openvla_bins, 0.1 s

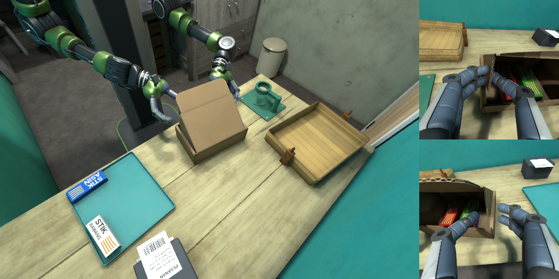R -122 -82 667, 56 83 -2, -77 51 -37, 33, tips 0 -26 145, 12 24 146, -12 23 146. L 79 -135 732, 33 94 -12, -91 28 -30, 0, tips 0 7 144, 12 -8 144, -12 -8 145. Base. Camera 1413, 5 -57 -82

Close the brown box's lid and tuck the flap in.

122 124 125 119 117 130 72 128 128 128 128 128 128 128 128 128 128 128 128 128 128 128 0 128 128 128 128 128 128 128 128 128 128 128 128
